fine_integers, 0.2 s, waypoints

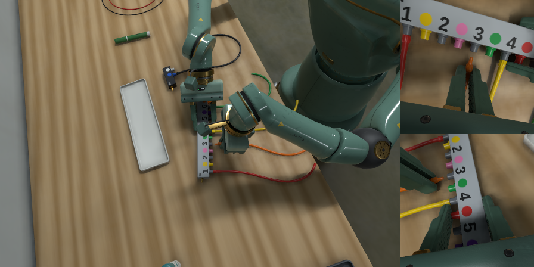R 730 63 17, 37 63 -68, 87 -50 1, 40. L 713 137 15, 24 -13 -96, -47 -88 0, 6. Camera 827 349 676, -10 -38 -92, -86 50 -11
73038,6292,1672,-22201,-12901,-9739,4010,71347,13717,1488,29562,-7372,4157,638

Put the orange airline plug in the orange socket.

73012,6349,1671,-22094,-12942,-9761,2991,70744,14040,1487,29576,-7382,4093,37
